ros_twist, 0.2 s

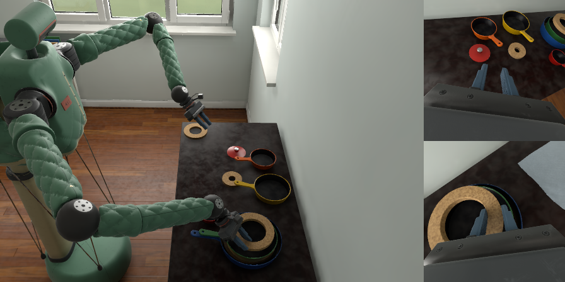R 904 -549 91, 64 -33 -69, -46 -89 0, 31. L 772 92 180, 66 -39 -64, -51 -86 0, 30. Camera 709 -1317 1267, 5 76 -65, 100 -5 2

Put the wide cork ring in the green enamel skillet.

right_twist: {linear: {x: 0.002, y: -0.002, z: -0.010}, angular: {x: 0.00, y: 0.00, z: 0.00}}
right_gripper: {position: 0.022}
left_twist: {linear: {x: 0.000, y: 0.000, z: 0.000}, angular: {x: 0.00, y: 0.00, z: 0.00}}
left_gripper: {position: 0.030}
